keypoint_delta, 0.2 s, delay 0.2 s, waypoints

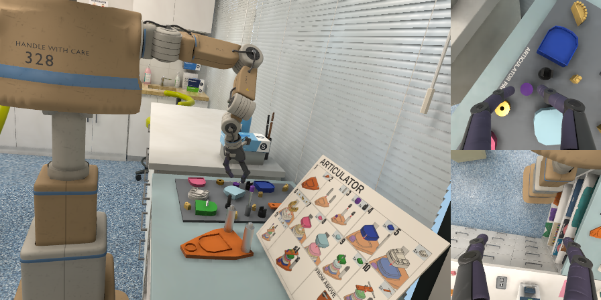R -553 85 677, 0 100 0, 94 0 33, 126, tips 0 -74 146, 0 74 147. L 114 460 1135, 25 93 28, 75 0 -66, 38, tips 0 28 146, 0 -27 147. Base. Camera 509, 5 30 95, 99 -15 0

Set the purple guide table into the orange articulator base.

R500500500500500499500500500 L500513499504499497498500504i500500500 B500500499
